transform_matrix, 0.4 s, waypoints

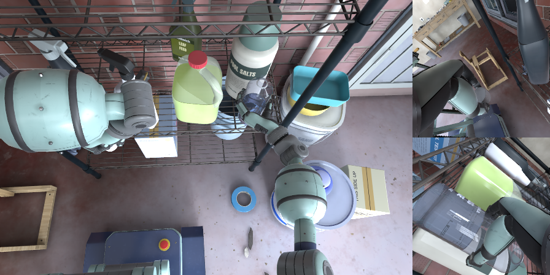R 678 -430 114, 99 -10 0, 10 99 1, 68, tips 15 1 125, 21 83 125, 4 84 125, -13 85 122. L 488 -35 240, 1 0 -100, 1 -100 0, 13, tips 14 -30 124, 14 -71 125, 6 -45 63, -10 -43 56. Camera 261 -227 793, 38 -6 -92, -6 -100 4
right matrix: 0.000 0.103 0.995 0.678 0.006 0.995 -0.103 -0.430 -1.000 0.006 -0.001 0.114; gripper: 0.068; thumb: 0.015 0.001 0.125; index: 0.021 0.083 0.125; middle: 0.004 0.084 0.125; ring: -0.013 0.085 0.122
left matrix: 1.000 0.013 0.006 0.488 0.013 -1.000 0.004 -0.035 0.006 -0.004 -1.000 0.240; gripper: 0.013; thumb: 0.014 -0.030 0.124; index: 0.014 -0.071 0.125; middle: 0.006 -0.045 0.063; ring: -0.010 -0.043 0.056

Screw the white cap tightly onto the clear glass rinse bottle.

right matrix: 0.001 0.103 0.995 0.641 0.007 0.995 -0.103 -0.430 -1.000 0.007 0.000 0.127; gripper: 0.048; thumb: 0.017 0.042 0.122; index: 0.021 0.056 0.120; middle: 0.004 0.068 0.122; ring: -0.012 0.075 0.120
left matrix: 1.000 0.013 0.006 0.487 0.013 -1.000 0.004 -0.035 0.006 -0.004 -1.000 0.240; gripper: 0.000; thumb: 0.016 -0.050 0.117; index: 0.018 -0.051 0.119; middle: 0.006 -0.045 0.062
